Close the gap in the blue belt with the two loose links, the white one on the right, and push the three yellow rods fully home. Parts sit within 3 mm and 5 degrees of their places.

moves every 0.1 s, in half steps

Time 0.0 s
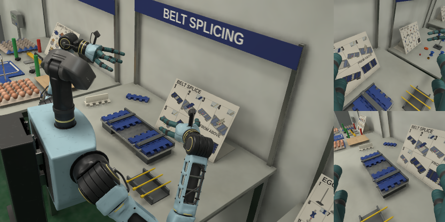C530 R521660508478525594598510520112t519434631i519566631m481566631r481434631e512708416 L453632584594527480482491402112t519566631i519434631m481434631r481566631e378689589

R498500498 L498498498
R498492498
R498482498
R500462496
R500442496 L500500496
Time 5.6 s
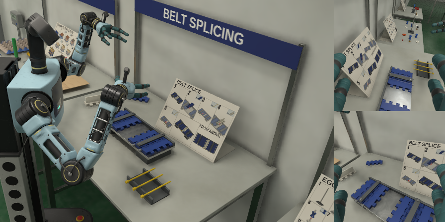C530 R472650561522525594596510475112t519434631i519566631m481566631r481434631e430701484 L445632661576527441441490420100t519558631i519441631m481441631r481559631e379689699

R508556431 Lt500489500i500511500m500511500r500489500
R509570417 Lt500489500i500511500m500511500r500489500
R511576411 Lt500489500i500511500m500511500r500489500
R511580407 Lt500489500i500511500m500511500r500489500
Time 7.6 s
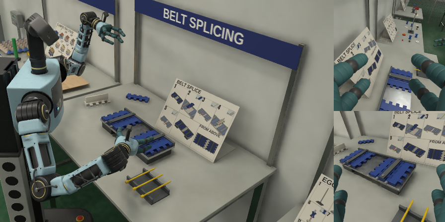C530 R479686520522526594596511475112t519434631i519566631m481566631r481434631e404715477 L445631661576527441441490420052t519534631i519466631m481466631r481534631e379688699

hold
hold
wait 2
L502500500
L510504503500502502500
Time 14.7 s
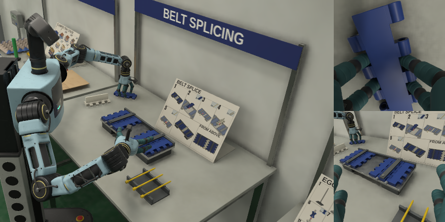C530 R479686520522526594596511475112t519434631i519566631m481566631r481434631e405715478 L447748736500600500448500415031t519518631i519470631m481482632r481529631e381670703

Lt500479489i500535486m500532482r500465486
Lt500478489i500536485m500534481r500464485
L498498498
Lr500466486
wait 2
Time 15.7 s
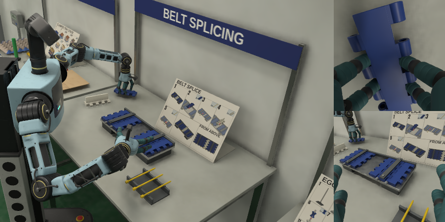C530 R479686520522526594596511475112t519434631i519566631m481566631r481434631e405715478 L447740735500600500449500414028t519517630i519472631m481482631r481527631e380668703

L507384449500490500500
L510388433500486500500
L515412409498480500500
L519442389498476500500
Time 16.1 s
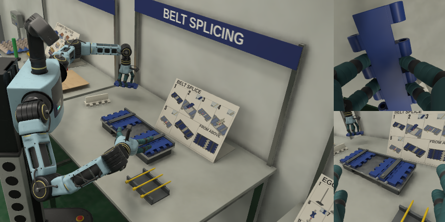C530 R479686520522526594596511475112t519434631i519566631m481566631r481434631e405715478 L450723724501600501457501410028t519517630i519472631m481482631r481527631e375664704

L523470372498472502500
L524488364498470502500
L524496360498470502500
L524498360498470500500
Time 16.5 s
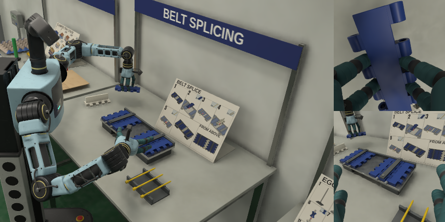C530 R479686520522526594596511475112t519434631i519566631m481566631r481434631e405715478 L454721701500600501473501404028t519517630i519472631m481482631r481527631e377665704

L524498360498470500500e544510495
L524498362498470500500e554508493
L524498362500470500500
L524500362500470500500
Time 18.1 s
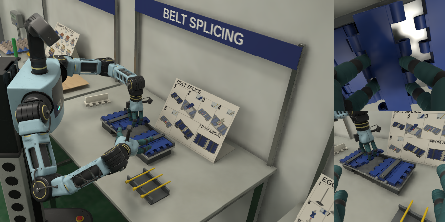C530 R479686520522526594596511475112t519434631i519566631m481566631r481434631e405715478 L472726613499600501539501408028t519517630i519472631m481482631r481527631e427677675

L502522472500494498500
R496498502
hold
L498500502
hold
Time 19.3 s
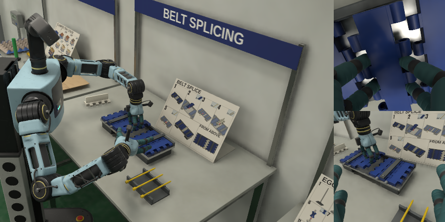C530 R479686520522526594596511475112t519434631i519566631m481566631r481434631e404715478 L473728611500600500540501409028t519517630i519472631m481482631r481527631e428678673

L494508504498496500500
L492518506498494502500
L494528506
L496530504
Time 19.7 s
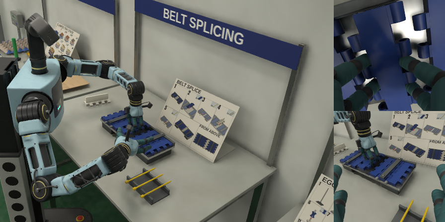C530 R479686520522526594596511475112t519434631i519566631m481566631r481434631e404715478 L472732612499600500543500410028t519517630i519472631m481482631r481527631e427680673

L500526504
L500520504
L500510504
L500504504t500484494i500527491m500527487r500474491
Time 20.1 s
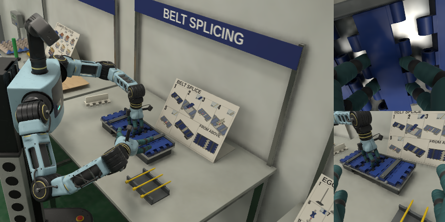C530 R479686520522526594596511475112t519434631i519566631m481566631r481434631e404715478 L473735612499600500543500410028t519517630i519472631m481482631r481527631e427681673

Lt500495498i500510498m500510496r500491498
L498500502500498498500t500501500i500499500m500499500r500501500
Lt500503500i500497500m500497500r500503500
L500498500498498498500t500504500i500495500m500495500r500505500
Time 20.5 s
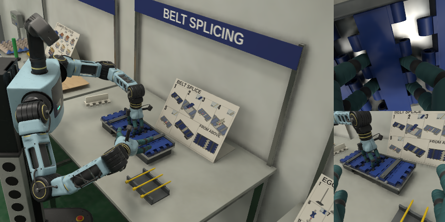C530 R479686520522526594596511475112t519434631i519566631m481566631r481434631e405715478 L473735612499600500543500410034t519520630i519470631m481480631r481530631e427681673

Lt500511500i500492500m500488500r500507500
L500496500500498498500t500513500m500488499r500508500
L498496502504498502500t500512500i500499500m500493500r500505500
L498494500510498503500t500503500i500505500r500502500
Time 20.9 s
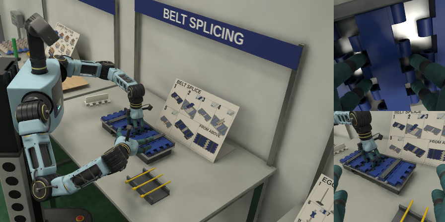C530 R479686520522526594596511475112t519434631i519566631m481566631r481434631e405715478 L473735612499600501544501410051t518532630i519464631m481469631r481537631e427681673

L500492498519498509500r500498500
L500490494529496514500t500498501m500501500r500497500
L500488494535496518500e542474433
L500486494537494518500e540470430
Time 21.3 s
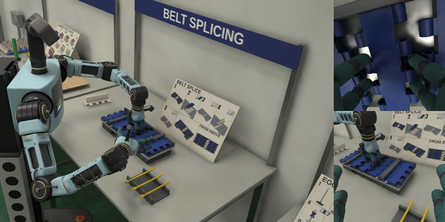C530 R479686520522526594596511475112t519434631i519566631m481566631r481434631e405715478 L473733612490598516545519413045t518530631i519469631m481470631r481535631e432679666

L496488496529484514500i500501500e533466442
L492492496519474509500e518470467
L490498501508466506500e511472483
L488500503504468502500e508476492
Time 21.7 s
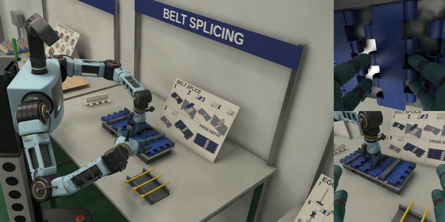C530 R479686520522526594596511475112t519434631i519566631m481566631r481434631e404715478 L472732611481595525556531423044t518530631i519470631m481470631r481534631e436673659

L486500509502476502500r500498500e500478506
L485500513e497480514
L483500519
L483500521
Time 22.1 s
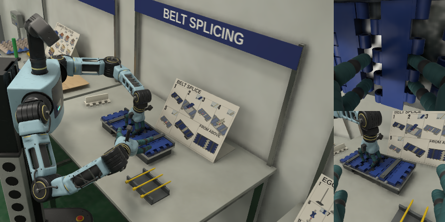C530 R479686519522525594596511475112t519434631i519566631m481566631r481434631e405715478 L470733613479595524562532428044t518530631i519470631m481470631r481533631e436670660

L485500523
L485500521
L487500519
L489500515
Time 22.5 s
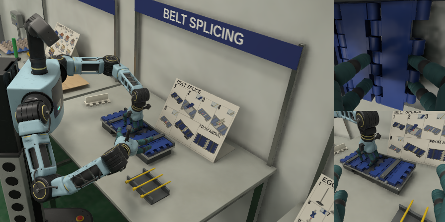C530 R479686519522525594596511475112t519434631i519566631m481566631r481434631e405715478 L467733616479595524561532428044t518530631i519470631m481470631r481533631e434670664

Lt500499499r500499501
L496500506
hold
hold
L500490502r500499500
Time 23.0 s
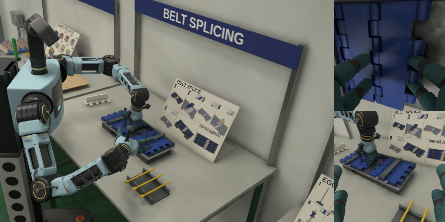C530 R479686519522525594596511475112t519434631i519566631m481566631r481434631e405715478 L467733617479595524561532428044t518530631i519470631m481470631r481533632e434670665

L502478500
L504458496
L506444496r500499499e506458494
L504444496e504456496
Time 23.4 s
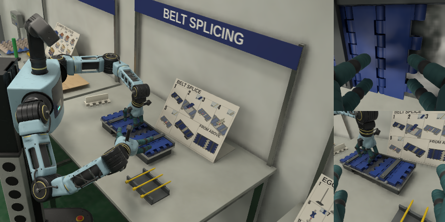C530 R479686520522526594596511475112t519434631i519566631m481566631r481434631e405715478 L468726616479595524561532428044t518530630i519470631m481470631r481532631e435667665

L502454496t500495500i500506500m500506500r500493499e502466496
Re500498502 L496466494t500499501i500503500m500503500r500496500e502476496
L490470493t500491499i500514497m500515497r500485497e502472494
L481460487t500496500i500505500m500505500r500495500e500464496
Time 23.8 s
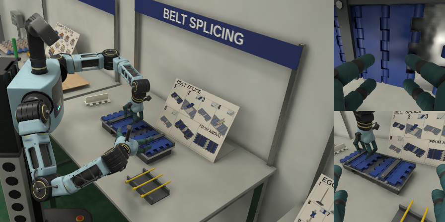C530 R479686520522525594596511475112t519434631i519566631m481566631r481434631e404715478 L467720615479595524561532428031t518524631i519477630m481478630r481523630e435661664

L473448482t500495500i500504500m500504500r500496500e498456496
L473448482t500500501m500500501e498456494
L479460487t500491497i500514496m500515495r500486496e498464494
L488476493t500498500i500502500m500501500r500498500e498476496
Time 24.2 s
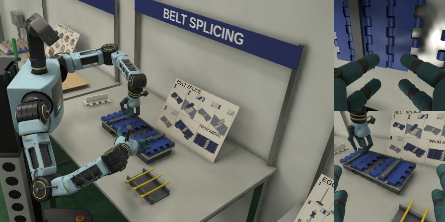C530 R479686520522525594596511475112t519434631i519566631m481566631r481434631e405715478 L464712612479595524561532428018t518518630i519484629m481485629r481517629e434654663

L494490498t500493499i500509498m500509498r500491498
Lt500503501i500495502m500494502r500505502
Lt500502501r500504502
Lm500494502
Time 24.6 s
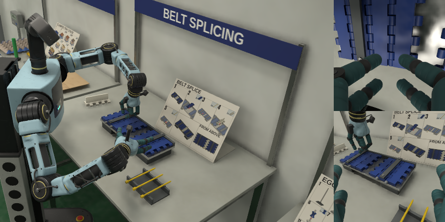C530 R479686520522526594596511475112t519434631i519566631m481566631r481434631e405715478 L464711611479595524561532428021t518519631i519482630m481482630r481519631e434652663

hold
B498498502
B491491507
B481481514
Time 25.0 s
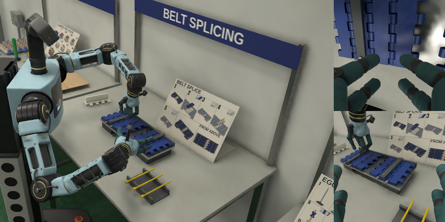C530 R478686520521526594596511476112t519434631i519566631m481566631r481434631e404715477 L462712611478595523562532429023t518520631i519481631m481480631r481520631e432652662

B471472521
B463464526
B458458530
B456455533
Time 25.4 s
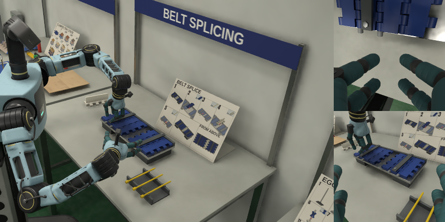C530 R467686511513526596598510484112t519434631i519566631m481566631r481434631e398715464 L443711601477595522568532434023t518520631i519481631m481480631r481520631e413652651

B456456533
B458459531
B463464527
B470471522
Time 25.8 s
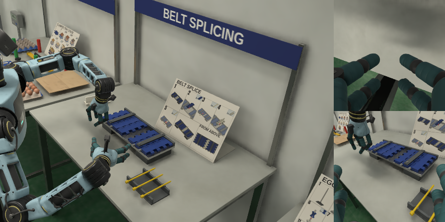C530 R457686502505525597599510492112t519434631i519566631m481566631r481434631e393715449 L426711589475595520573532440023t518520631i519481631m481480631r481520631e390652636

B479480515
B490490507
hold
hold
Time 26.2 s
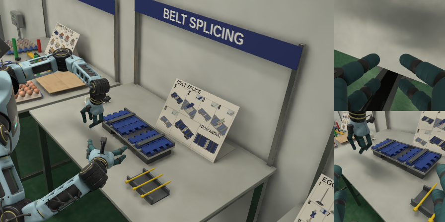C530 R456686500503526597599511494112t519434631i519566631m481566631r481434631e391715444 L422711587474595519574532442023t518520631i519481631m481480631r481520631e383652631

hold
hold
hold
hold
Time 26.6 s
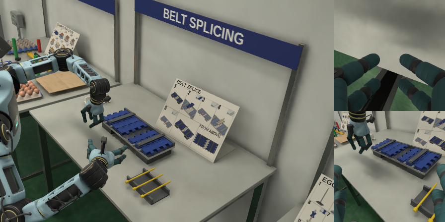C530 R455686500503525597599510494112t519434631i519566631m481566631r481434631e391715444 L422711586474595520574532442023t518520631i519481631m481480631r481520631e384652631

hold
hold
hold
hold
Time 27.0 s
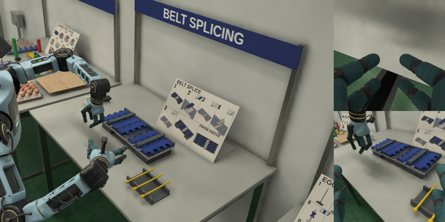C530 R456686500503526597599511494112t519434631i519566631m481566631r481434631e391715444 L423711587474595519574532442023t518520631i519481631m481480631r481520631e384652631

L493500516500502498500
L490502539502504494500
L484504573501508488500
L478506601501510484500
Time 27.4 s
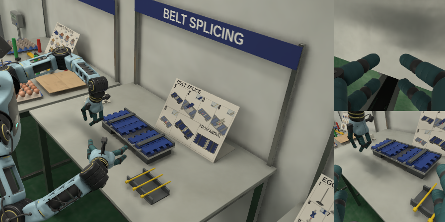C530 R456686500503525597599511494112t519434631i519566631m481566631r481434631e391715444 L421712594479596521574529440023t518520631i519481631m481480631r481520631e380652636

L473508622503514482500
L472510632503514482500
L472510634503514482500
L472510634503514482500
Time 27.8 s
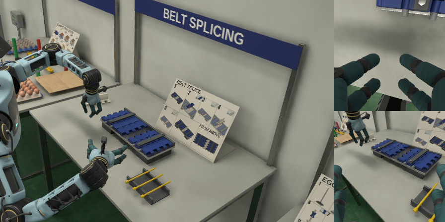C530 R456686500503525597599511494112t519434631i519566631m481566631r481434631e391715444 L417713616492597523572522434023t518520631i519481631m481480631r481520631e364653650

L472508634505516480500
L472510634505516480500
L472510634505514480500
L472510634505514480500
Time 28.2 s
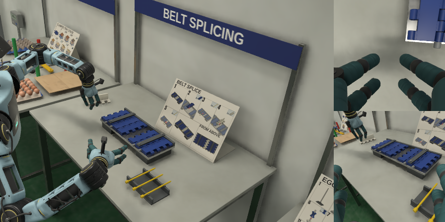C530 R456686500503525597599511494112t519434631i519566631m481566631r481434631e391715444 L412715640506597525568515428023t518520631i519481631m481480631r481520631e343657659

L472510634505514480500
L472510634505516480500
L472510634505514480500
L472510634505514480500
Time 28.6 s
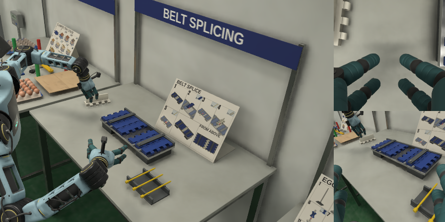C530 R456686500503526597599511494112t519434631i519566631m481566631r481434631e391715444 L408717662519595526562508422023t518520631i519480631m481480631r481520631e324662661

L472510634505514480500
L474510634505514480500
L474512632505514478500
L476520630505514480500
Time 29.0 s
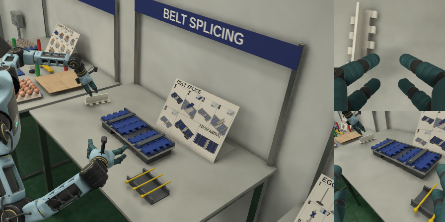C530 R456686500503526597599511494112t519434631i519566631m481566631r481434631e391715444 L404719685532591525556503417023t518520631i519480631m481480631r481520631e311664659

L477536618505512480500e475512491
L480552601503510484500e490510495
L484556573503508488500e500508498
L491548549504506492500e506502500
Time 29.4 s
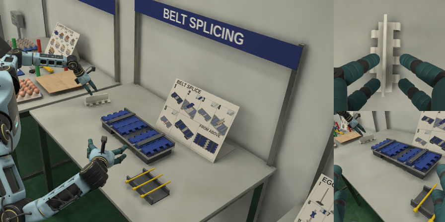C530 R456686500503526597599510494112t519434631i519566631m481566631r481434631e391715444 L400728702541588524551500414023t518520631i519480631m481480631r481520631e308666658

L495530522e506502502
L498512508
hold
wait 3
L500498496
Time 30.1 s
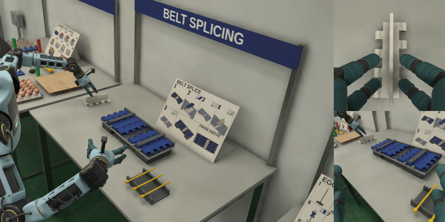C530 R456686500503526597599511494112t519434631i519566631m481566631r481434631e391715444 L400731704543587525550500414023t518520631i519480631m481480631r481520631e309666658

L500498494
hold
L500498496
hold
hold
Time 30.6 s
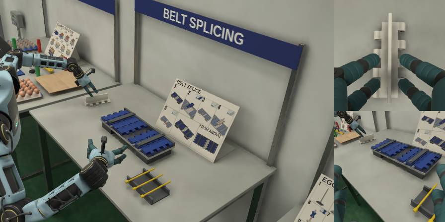C530 R456686500503526597599511494112t519434631i519566631m481566631r481434631e391715444 L400731703543587525550500414023t518520631i519480631m481480631r481520631e309666658

L506510502
L512520505
L521536511
L523542513500500500500
